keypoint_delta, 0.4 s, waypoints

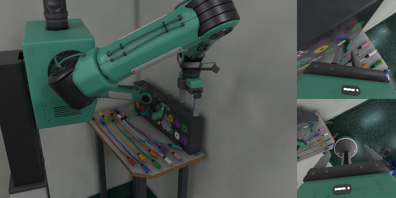R 151 518 1049, 0 100 0, 31 0 -95, 110. L 103 815 1405, 51 86 -5, -20 6 -98, 31. Base. Camera 1738, 0 42 91, 100 0 0

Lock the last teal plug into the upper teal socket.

R500500500 L519558489496499490507497487 B500500500
